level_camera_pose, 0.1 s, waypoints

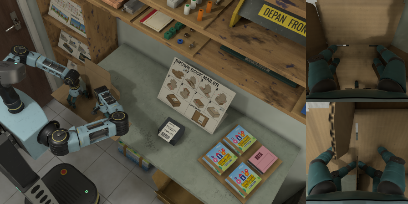R -237 1525 974, -2 100 -3, -80 0 60, 93, tips 20 -53 131, 19 55 132, -19 7 126, -19 -7 125. L -406 1513 1077, 0 100 0, 60 0 80, 89, tips 18 53 131, 19 -53 131, -19 -53 131, -19 51 132. Base. Camera 1541, 3 82 58, 100 -4 0
R441881493498600497420500560093t500500500i500500500m500500500r500500500 L398878519500600500560500580089t500500500i500500500m500500500r500500500 B500500500

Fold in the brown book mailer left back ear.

R441883493498600497420500560077t500505501i500490502m500488494r500512493 L398878520501600500560500580089
